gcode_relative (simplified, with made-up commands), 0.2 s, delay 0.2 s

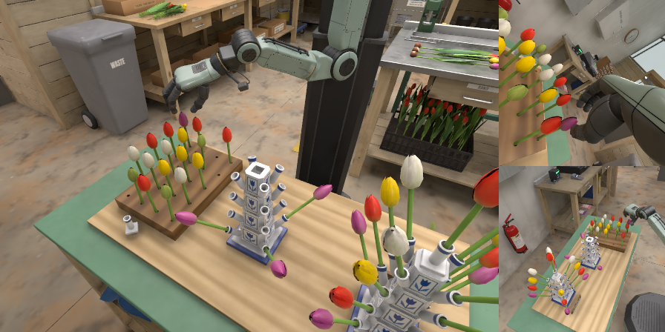R 422 -392 1016, -1 -45 -89, 70 -64 32, 42, tips 20 26 149, 31 86 150, 8 87 150, -13 49 79. Camera 1029 113 1431, -68 -32 -66, -41 91 -2

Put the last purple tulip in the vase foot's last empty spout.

G91 G1 X-0.6 Y-6.0 Z-14.4 A0.7 B-0.1 C0.0 S41.1
M100 (thumb) -0.1 2.7 0.0
M100 (index) 0.0 -1.0 0.0
